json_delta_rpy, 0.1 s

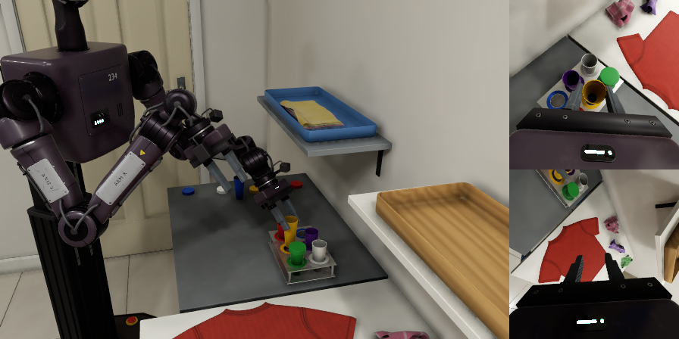R 539 -75 367, 59 2 -81, 81 3 59, 40. L 608 154 140, 63 -19 -75, -29 -96 0, 41. Base. Camera 917 -860 797, -35 84 -42, 92 38 -1

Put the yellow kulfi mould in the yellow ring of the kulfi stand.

{"left": {"position": {"x": 0.0, "y": 0.3, "z": -3.0}, "grip": 0.36}}
